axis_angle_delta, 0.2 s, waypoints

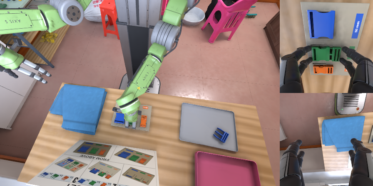R 400 -396 257, 0 0 -100, 0 100 0, 126, tips 18 -74 147, 18 74 147, -18 74 147, -18 -74 147. L 446 76 29, 0 1 -100, -100 -5 0, 80, tips 18 49 146, 18 -47 146, -18 -47 147, -18 47 147. Base. Camera 603 161 733, -41 -10 -91, -21 98 -2

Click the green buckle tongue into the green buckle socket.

right position: 0.0 0.0 0.0; rotation: -0.89 -0.46 0.00 0.1
left position: 0.3 0.0 0.0; gripper: 7.9; thumb: 0.0 -0.6 0.0; index: 0.0 -0.4 0.0; middle: 0.0 -0.2 0.0; ring: 0.0 -1.2 0.0
